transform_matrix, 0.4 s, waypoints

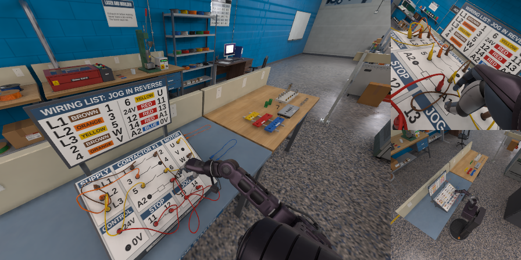R 433 -300 156, 45 25 -86, 79 35 51, 15, tips 12 20 104, 13 59 105, 6 37 62, -8 34 55, -18 33 50. Base. Head -43 35. Camera 114 -64 670, 60 -56 -58, -69 -73 0
matrix: -0.423 0.786 0.450 0.433 0.905 0.346 0.246 -0.300 0.037 0.512 -0.858 0.156; gripper: 0.015; thumb: 0.012 0.020 0.104; index: 0.013 0.059 0.105; middle: 0.006 0.037 0.062; ring: -0.008 0.034 0.055; little: -0.018 0.033 0.050
base: 0.000 0.000 0.000
head: -0.755 0.612

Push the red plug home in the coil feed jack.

matrix: -0.423 0.786 0.451 0.445 0.905 0.346 0.246 -0.269 0.038 0.512 -0.858 0.159; thumb: 0.013 0.020 0.104; index: 0.012 0.059 0.105; little: -0.018 0.033 0.049
head: -0.752 0.613
